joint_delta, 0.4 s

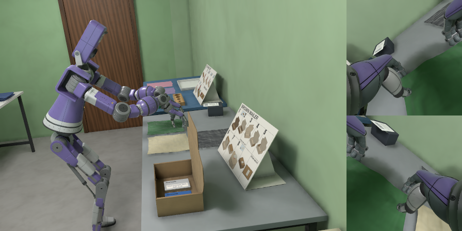R joints 75 18 -53 69 24 -65 42, 656 -100 36, -1 0 -100, 100 -1 -1, 40, tips 15 19 124, 21 74 126, 4 74 125, -12 75 122. L joints 71 11 -42 66 16 -67 34, 661 81 34, 0 0 -100, -100 1 0, 40, tips 15 -20 125, 21 -74 125, 4 -74 125, -13 -75 122. Torso joints 444. Base. Camera 483 -2033 779, 7 94 -33, 99 -10 -9

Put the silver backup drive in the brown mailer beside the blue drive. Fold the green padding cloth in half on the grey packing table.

R489492498478488526502501t500499500i500500500m500500500r500500500 L491494498479491527503500t500500500i500500500m500500500r500500500 B500500500
